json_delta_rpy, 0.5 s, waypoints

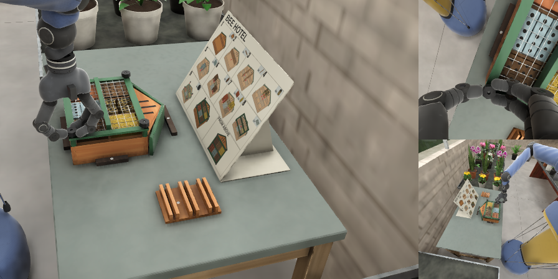R 429 -497 89, 0 -1 -100, 98 17 0, 13, tips 0 -20 158, 15 14 159, -15 16 160. Base. Camera 281 -1409 754, 40 69 -60, 89 -45 7

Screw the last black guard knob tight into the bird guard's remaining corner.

{"arm": {"position": {"x": 1.0, "y": 0.6, "z": 0.0}, "rotation": {"roll": 0.0, "pitch": -0.5, "yaw": -47.4}, "grip": 0.00, "thumb": {"thumb_x": 0.0, "thumb_y": 7.2, "thumb_z": -4.0}, "index": {"index_x": 0.0, "index_y": -4.5, "index_z": -2.1}, "middle": {"middle_x": 0.0, "middle_y": -5.0, "middle_z": -2.1}}, "base": {"forward": -0.1, "left": 0.6, "turn_left": 0.0}}
